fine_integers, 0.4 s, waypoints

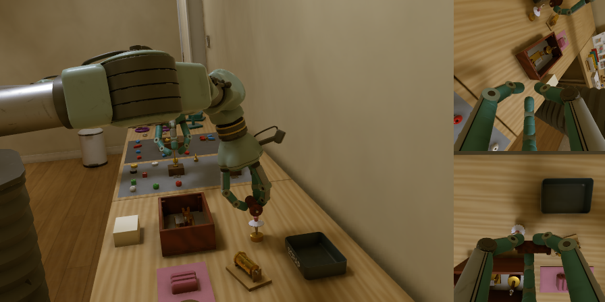R 626 -246 109, 23 -7 -97, -75 -65 -13, 23, tips 0 -19 145, 15 7 145, -21 12 147. L 593 86 158, -23 -63 -74, -25 -70 67, 20, tips 0 18 147, 16 -9 146, -16 -9 147. Camera 186 -919 453, 47 84 -28, 86 -51 -6
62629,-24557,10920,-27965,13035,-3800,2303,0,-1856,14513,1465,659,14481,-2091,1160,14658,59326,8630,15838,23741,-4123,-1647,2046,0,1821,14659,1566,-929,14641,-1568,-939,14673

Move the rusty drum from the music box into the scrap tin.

67241,-35129,10737,-27653,12722,-6067,848,0,-1568,14354,764,860,14281,-992,561,14158,59337,8601,15839,23735,-4123,-1646,2063,0,1823,14617,1574,-938,14637,-1604,-987,14650
